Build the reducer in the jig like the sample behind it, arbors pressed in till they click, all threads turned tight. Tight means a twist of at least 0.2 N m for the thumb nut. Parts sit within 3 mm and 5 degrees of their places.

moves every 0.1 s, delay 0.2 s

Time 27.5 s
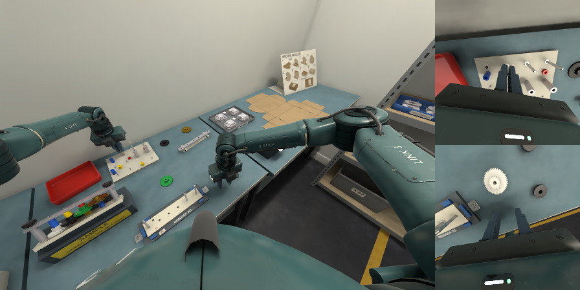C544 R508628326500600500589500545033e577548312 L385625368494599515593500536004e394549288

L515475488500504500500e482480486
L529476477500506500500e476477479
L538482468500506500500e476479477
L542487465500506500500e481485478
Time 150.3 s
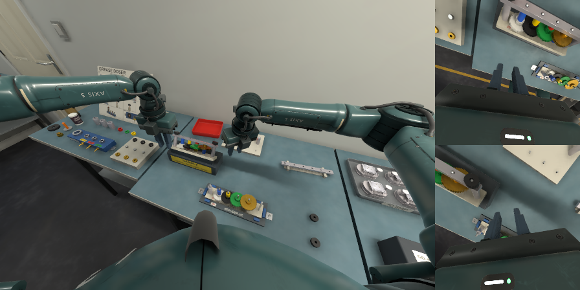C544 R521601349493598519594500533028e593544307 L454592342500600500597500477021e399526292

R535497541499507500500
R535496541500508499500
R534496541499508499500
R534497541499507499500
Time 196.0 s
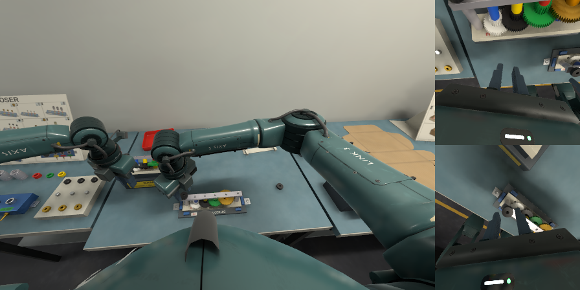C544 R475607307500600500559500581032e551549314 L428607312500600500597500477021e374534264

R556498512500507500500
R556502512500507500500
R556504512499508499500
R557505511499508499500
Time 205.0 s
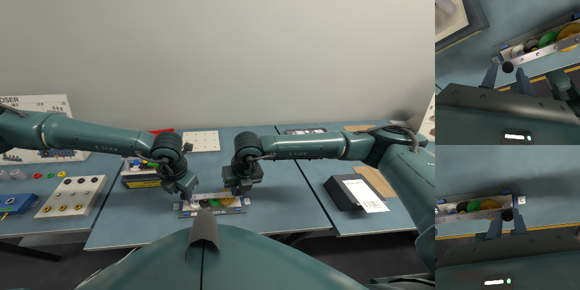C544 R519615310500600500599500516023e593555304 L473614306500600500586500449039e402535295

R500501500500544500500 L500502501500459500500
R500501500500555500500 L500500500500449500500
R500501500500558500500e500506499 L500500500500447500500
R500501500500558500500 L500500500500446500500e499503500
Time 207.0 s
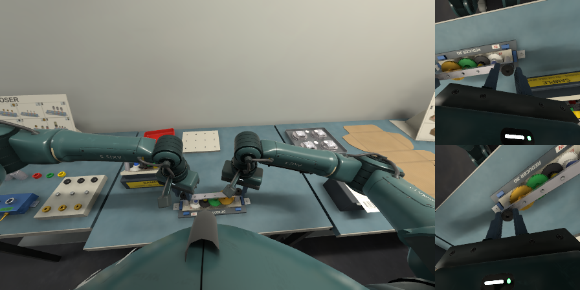C544 R519615310501600500413500550023e592572298 L473616306500600500401500513032e400546293

R499501500500514500500 L500501500500446500500
L500500500500447500500
R499501500500500500510 L500500500500447500500
R499501500500499500509 L500500500500447500500e500505499
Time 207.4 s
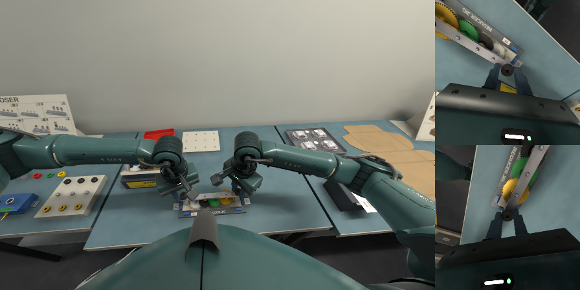C544 R519615310501600500434500575023e591574298 L472616306500600500420500440032e399549292

R500500500500496500500 L500500500500450500468
R501500500500477500500 L501500500500468500500
R501500500500457500500 L500500500500491500500
R500500501500446500500 L500500500500520500500
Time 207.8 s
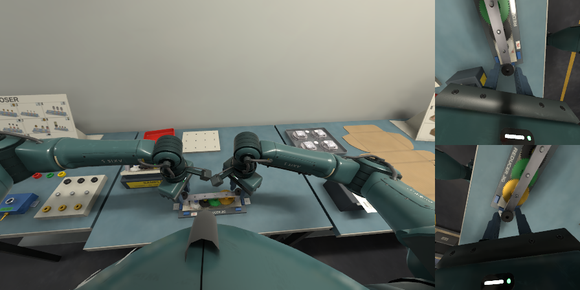C544 R519615310501600500425500566032e591573298 L473616306500600500472500404032e399552292

R500500500500444500500 L500500500500543500500
R500500500500444501500 L500500500500554500500
R500499500500444500500 L500500500500556500500e500491502
R500500500500444500500 L500500500500557500500
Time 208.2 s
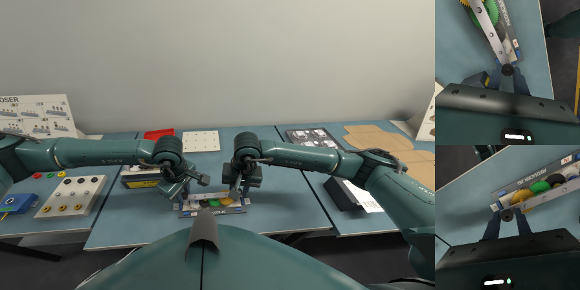C544 R519615310500600500400500493032e593568300 L473616306500600500431500428024e399550292

R500500500500443500500 L500500500500557500500
R500500500500443500500 L500500500500557500500e501491502
R500500500500444500500 L500500500500557500500
R500500500500444500500 L500500500500556500500
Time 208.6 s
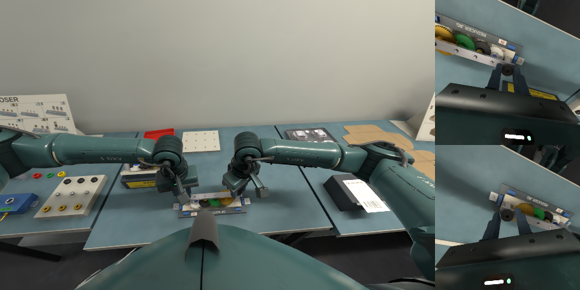C544 R519615310501600500436501423032e593564302 L473616306501600500400501501024e400547293

R501500500500444500500 L500500500500556500500
R500500500500444500500 L499500500500557500500
R500500500500444500500 L499500500500557500500e500492501
R500500500500444500500 L499500500500556500500
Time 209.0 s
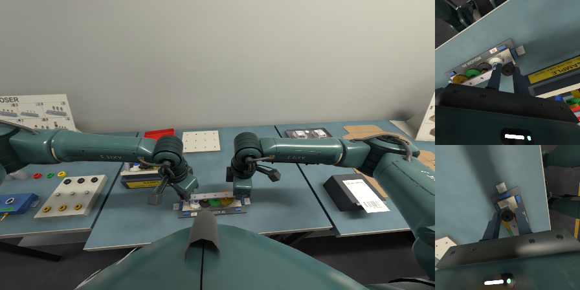C544 R519615310501600501511501401032e593560303 L473616306501600500432501573024e400544294

R500500500500444500500 L499500500500556500500
R500500500500443500500 L499501500500557500500
R500500500500443500500 L499501500500557500500e503492502
R500500501500444500500 L499501500500557500500
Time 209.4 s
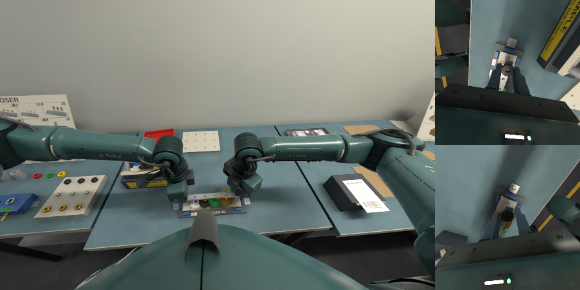C544 R519615310500600501580500439032e593556304 L473616306501600500506500600024e401542294

R500500500499444500500 L499501500500556500500
R500500500500444499500 L499501501500556500500
R500500500500444500500 L499501501500557500500
R500500500500444500500e499488503 L499501501500557500500e501493502
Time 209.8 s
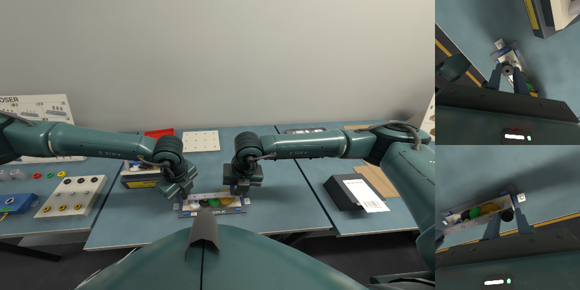C544 R519615310500600500599500516032e593553305 L473616306500600499576500565024e401539295

R500500501500447500500 L499501501500556500500
R499500500500466500500 L499501501500556499500
R500500500500487500500 L500501501500556499500
L500501501501557500500e501493501
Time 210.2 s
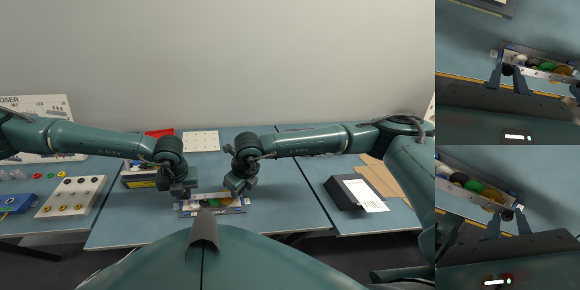C544 R519615310500600500567500575032e593549306 L473616306501600499599499490024e402537295

R500500501500500500468 L500501501501557500500
L500501501500556500500
R500500500500504500500 L500501501500553500510
R500500500500523500500 L500501501500534500508
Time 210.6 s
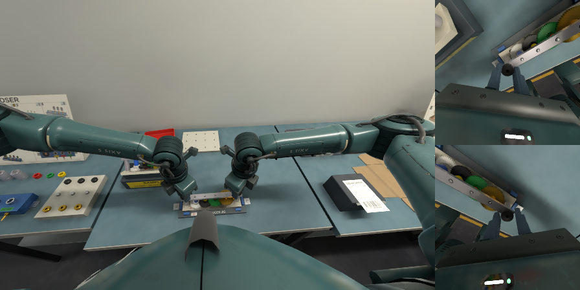C544 R519615310500600500565500576025e593549306 L473616306501600499561499421024e403535296

R500500500500543500500 L500501500500510500500
R500500501500554500500 L500501500500480500500
R500500501500556500500 L500501500500457500500e500501500
R500500500500556500500 L500500500500445500500
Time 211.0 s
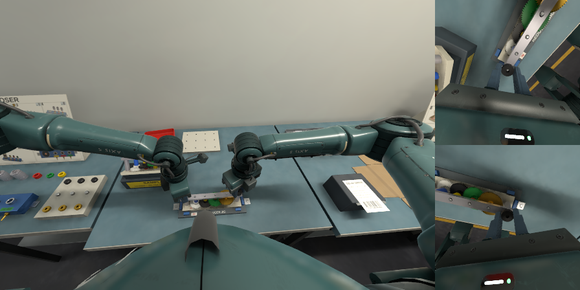C544 R519615310500600500594500535024e593552305 L473616306501600499545499411032e403535295

R500500500500556500500 L500499500500443500500
R500500500500556500500 L500500500500444500500
R500500500500557500500 L500500500500444500500
R500500500500557500500 L500500500500443500500
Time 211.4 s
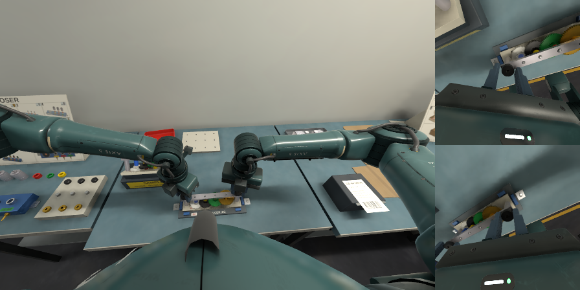C544 R519616310500600500590500457024e593555304 L473616306501600500595499469032e402537295

R500500500500556500500 L500500500500443500500e499503500
R500500500500556500500 L500500500500443500500
R500500500500556500500 L500500500500444500500
R500500500500556500500e500506498 L500500500500444500500
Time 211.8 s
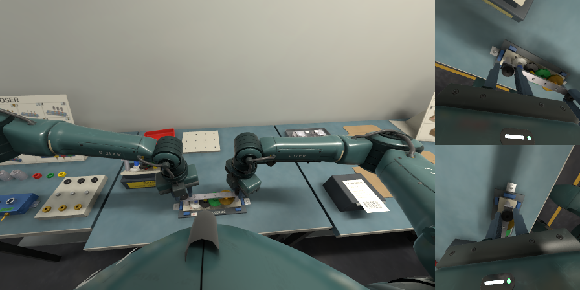C544 R519615310500600500531500405024e593559303 L473616306501600500588500548032e402538295

R500500500500557500500 L500500500500443500500
R500500500500557500500 L500500500500443500500
R499500500500556500500 L500500500500443500500e498503499
R499500500500556500500 L500500500500444500500
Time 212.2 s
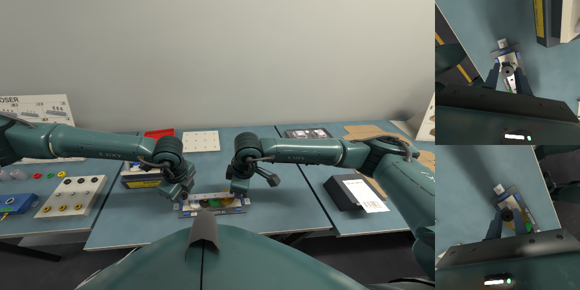C544 R519615310500600500453500412024e593563302 L473616306501600500525500597032e401541294

R500500500500557500500 L500500500500444500500
R500500500500557500500 L500500500500443500500
R500500500500552500500 L500500500500447500500
R499500500500534500500 L500500500500466500500
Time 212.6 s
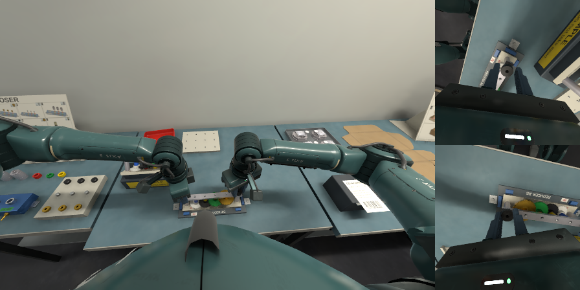C544 R519616310501600500404501473023e593567300 L473616306501600500448501585032e400544294

hold
L500500500500498500500
hold
R499500499500503500500 L500501500500496500500
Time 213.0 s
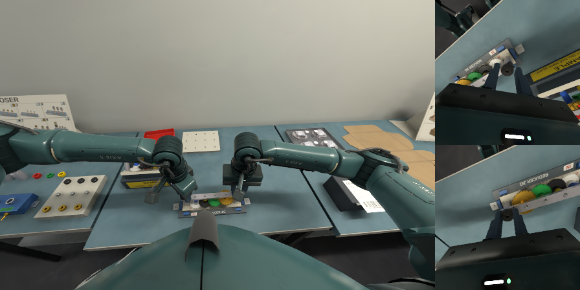C544 R519616310501600500400501503023e592569300 L473616306501600500425501566032e400545293

R499500499500522500500 L500501500500478500500e500501500
R499500500500543500500 L500500500500457500500
R499500500500554500500 L500499500500446500500
R499500500500552501500e498509496 L499500500500444500500e499505499
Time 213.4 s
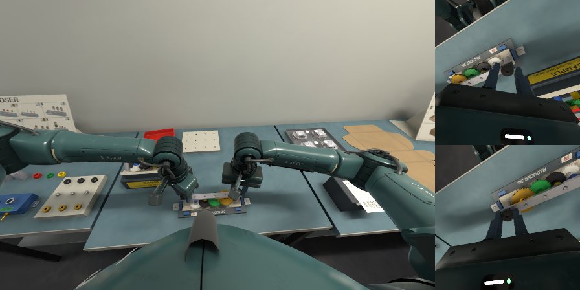C544 R519615310501600500406501533023e592571299 L473616306501600500408501540032e400546293

R499500500500534501500 L500500500500444500500
R499500500500514500500 L500500500499444500500
L500500499499443500500
R499500500500500501510 L499500500500443500500
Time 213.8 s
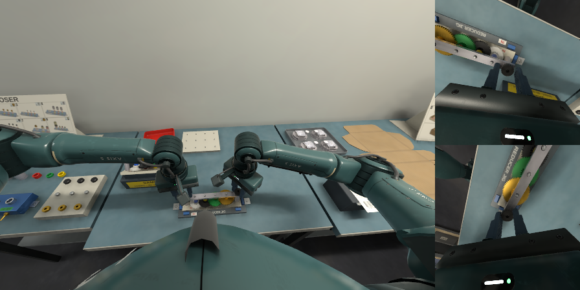C544 R519615310501600500433500574023e592573298 L473616306501600500408500462032e400548293

R499500500500500501509 L500500500500443500500e499506498
R499500500500496500500 L500500500500447500468
R500500500500477499500 L501500500500466500500
R500500500500457500500 L500501500500491500500
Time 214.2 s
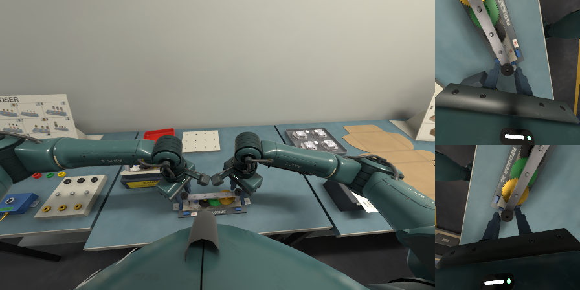C544 R519616310500600500432500573032e592574298 L473616306501600500463500407027e399551292

R501500500500446500500 L500501500500521500500
R501500500500444500500 L500501500500543500500
R500500500500444500500 L500501500500554500500e501490503
R500500501500444500500 L500501500500557500500
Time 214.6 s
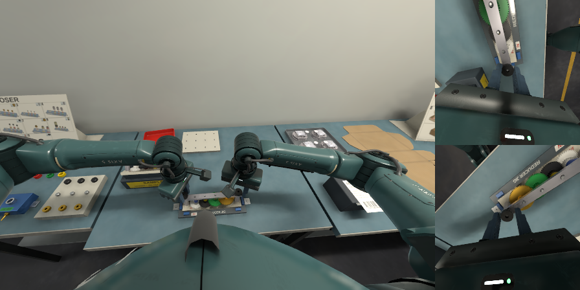C544 R519616310500600500401500513032e592569300 L473616306501600500447500415024e399551292

R500500500500444500500 L500501500500557500500
R500500500500444500500 L500501500500556500500
R500500500500443500500 L500501500501557500500
R500500500500444500500 L500501500500557500500e501492502
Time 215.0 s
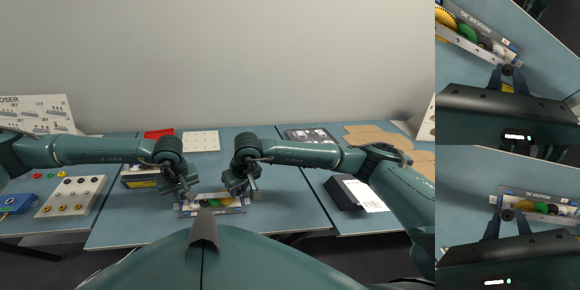C544 R519615310500600500422501438032e593565301 L473616306501600499402500480024e400548293

R500500500500444500500 L500501500500557500500
R500500500500444500500 L500501500500556500500
R500500500500443500500 L500501500500556499500e500492501
R500500501500444500500 L500501500500557500500
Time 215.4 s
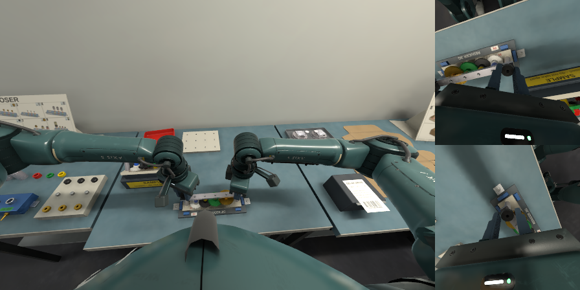C544 R519616310501600500491500400032e593561303 L473616306500600500418501558024e400545294

R500500500500444500500 L500501500500557500500
R501500500500444500500 L499501500500557500500
R500500500500443500500 L499501500500556499500
R500500501500443500500 L499501500500556500500e500491501
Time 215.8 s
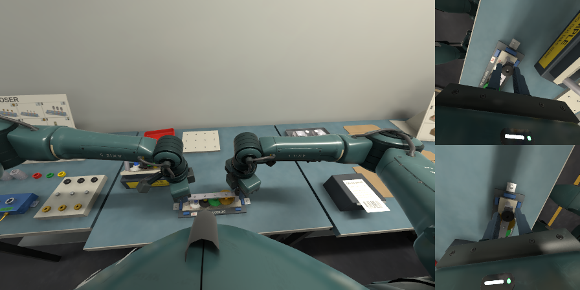C544 R519615310500600501566500425032e593557304 L473616306501600500485501599023e401542294

R500500500500444500500 L500501500500556500500
R500500500500444500500 L500501500500557500500
R500500500500444499500 L500501500500557500500
R500500500500444499500 L500501500500557500500
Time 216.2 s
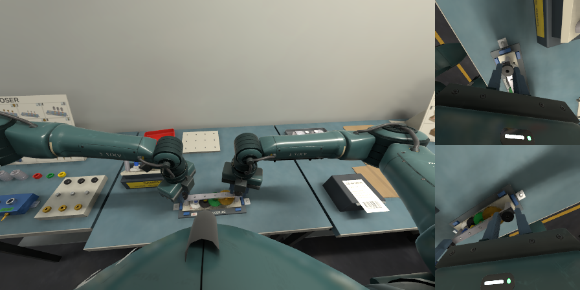C544 R519616310500600501600500496032e593554305 L473616306501600499561500579023e401540295

R500500500500444500500 L500501500500557500500
R500500500499447500500 L500501500500556500500e502493501
R500500501500466500500 L500501500500556499500
R500500500500487500500 L500501500500557499500
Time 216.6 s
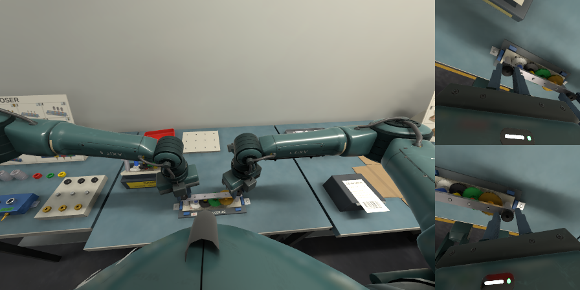C544 R519616310500600500573500568032e593550306 L473616306500600499600500510023e402537295

R500500500500498500500 L500501500500557499500
R500500500500500500468 L500501500500557500500e501494501
L500501500500557500500
R500500500500504500500 L500501500500553500510
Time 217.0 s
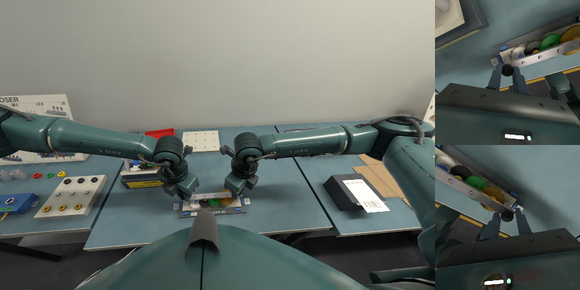C544 R519615310500600500565500576030e593550306 L473616306500600499576499435023e403535296

R500500500500523500500 L500501500500534500509
R500500500500543500500e501503499 L500500501500510500500
R500500500500554500500 L500500500500480500500
R500500500500556500500 L500500500500457500500e500501500
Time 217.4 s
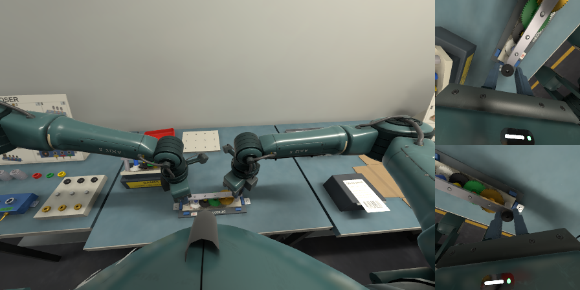C544 R519615310500600500585500553024e593551306 L473616306500600499536499407032e403534296

R500500500500556500500 L500500500500445500500
R500500500500556500500 L500500500500443500500
R500500500500557500500 L500500500500443500500
R500500500500557500500 L500500500500444500500
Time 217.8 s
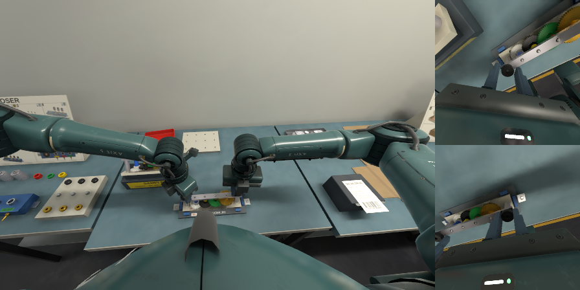C544 R519616310500600500597500476024e593555305 L473617306500600499587499451032e403537295

R500500500500556500500 L500500500500444500500e498504500
R500500500500556500500 L500500500500443500500
R500500500500556500500 L500500500500443500500
R500500500500556500500e500505499 L500500500500444500500
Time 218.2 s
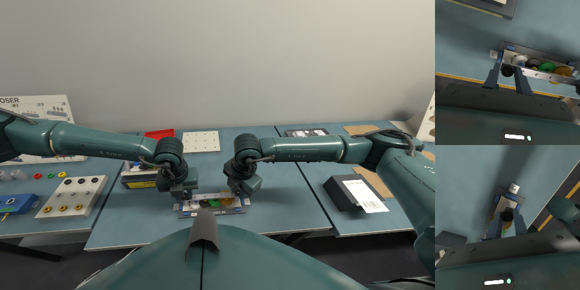C544 R519616310501600500549500413024e593559303 L473617306501600499596499530032e402538295

R499500500500557500500 L500500500500444500500e498504499
R499500500500557500500 L500500500500444500500
R499500500500556501500 L500500500500443500500
R500500500500556500500 L500500500500443500500
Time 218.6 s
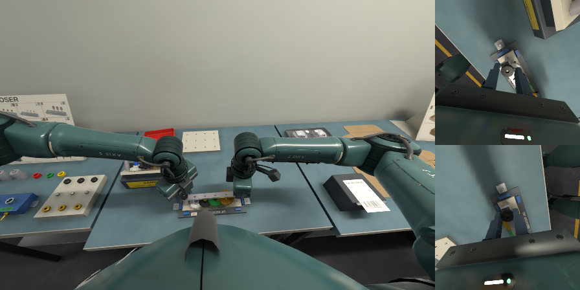C544 R519615310501600500471500404024e593561303 L473616306501600500545500589032e401540294

R500500500500556500500 L500500500500443500500e499505499
R500500500500556500500 L500500500500444500500
R500500500500556500500 L500500500500444500500
R500500500500557500500 L500500500499443500500
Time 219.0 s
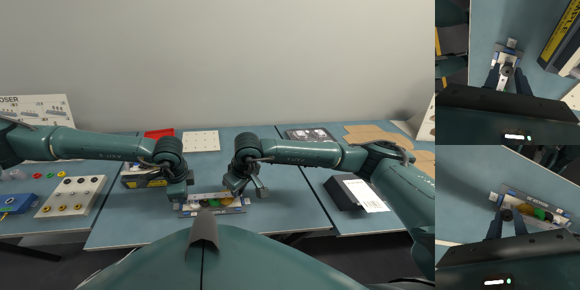C544 R519616310500600500411500454023e593566301 L473616306501600500466500594032e400543294

R499500500500557500500 L500500500499443500500e500506499
R499500500500556500500 L500500500500443500500
R499500500500556500500 L500500500500444500500
R499500500500553500510 L499500500500444500500e500504499
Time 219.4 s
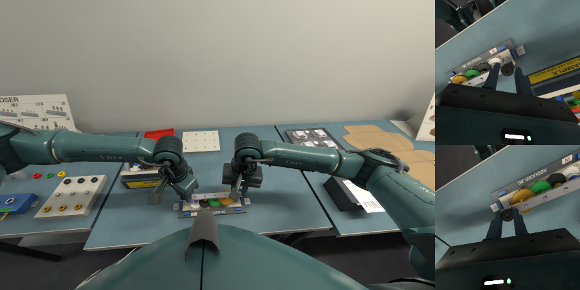C544 R519616310500600500405500533023e592571299 L473616306501600499408501540032e400546293

R499500500500534500509 L500500500500444501500
R499500500500510500500 L500500499500443500500
R500500500500480500500 L500501500500443500500
R500500500500457500500 L499500500500443500500
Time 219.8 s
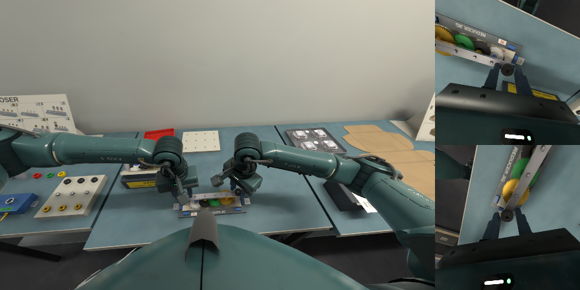C544 R519616310500600500432500573032e591574298 L473616306501600500408501461032e400548293

R501500500500446500500 L500500500499444500500
R501500500500447500500 L500500500499447500500e500504499
R500500500500466500500 L501500500500466500500
R499500500500486500500 L501500500500487500500
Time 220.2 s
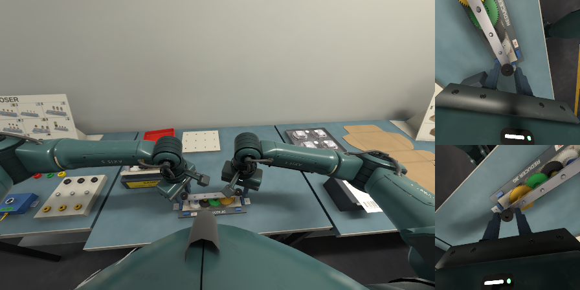C544 R519616310500600500401500515032e593570299 L472616306501600499463500407032e399552292

L500500500500498500500
hold
R500500500500497500500 L500500500500500500468
R500500500500478500500
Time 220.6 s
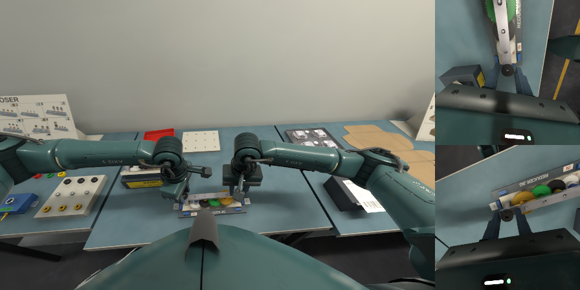C544 R519616310500600500400500503032e593569300 L473616306501600500474500403032e399552292

R501500500500458500500 L500500500500504500500
R501500500500447500500 L500500500500523500500
R500500500500444500500 L500500500500543500500
R500500500500443500500 L500500500500554500500
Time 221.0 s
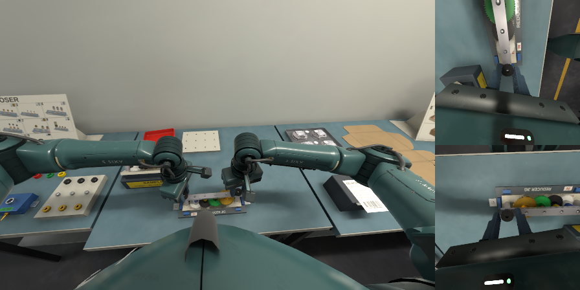C544 R519616310500600500411500455032e593566301 L473616306501600499462500407023e399551292

R500500500500444500500 L500500500500556500500
R500500500500444500500 L500500500500557500500e500492502
R500500500500444500500 L500500500500557500500
R500500500500443500500 L500500500500557499500
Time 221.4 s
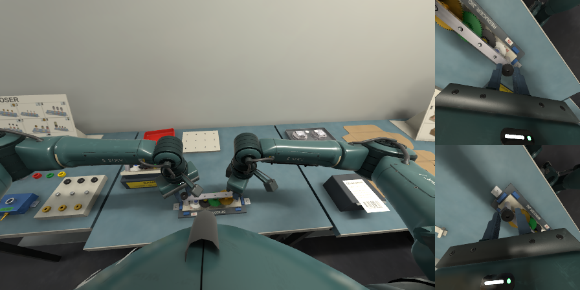C544 R519616310500600500471500404032e593562302 L473616306500600499408500461023e400549293

R500500500500443500500 L500500500500556499500e500492501
R500500500500444500500 L500500500500556499500
R501500500500444500500 L500500500500557499500
R500500500500444500500 L500500500500557499500e500492501
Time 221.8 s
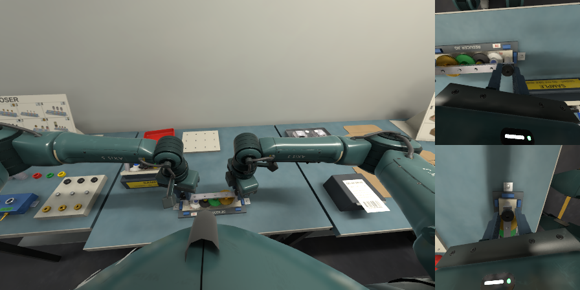C544 R519616310500600501549500413032e593558304 L473617306500600499408500540023e400546294

R500500500500444500500 L499500500500556499500
R500500500500444500500 L499500500500556499500
R500500500500444500500 L499500500500557499500
R500499500500443500500 L499500500500557500500e500492501
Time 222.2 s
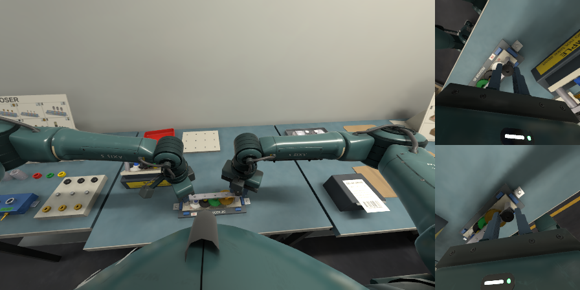C544 R519616310500600501597500475032e593555305 L473617306501600499465501594023e401543294

R500500500500443499500 L499500500500557500500
R500500500500444499500 L499500500500556500500
R500500500500448500468 L499500500500556500500
R499499501500466500500 L499500500500557500500e501494501
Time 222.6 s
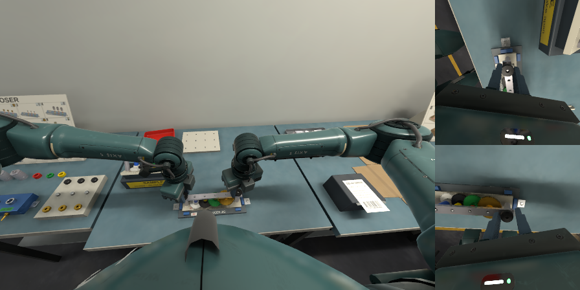C544 R519616310501600500585499553032e593551306 L473617306501600499544500590023e401540295

R500500500500490500500 L499500501500557500500
R500500500500520500500e501500500 L499500501500556500500
R500500500500543500500 L499500501500556500500e502493501
R500501500500554500500 L499500501500557499500
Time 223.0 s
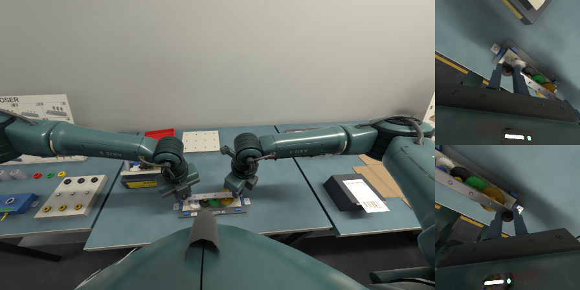C544 R519616310500600501574500568023e593550306 L473617306500600499595500530023e402538295

R500501500500556500500 L500501501500557499500
R500501500500557500500 L500501501501556499500e503493501
R500501500500557500500 L500501501501556499500
R500501501500556500500 L500501501500557500500
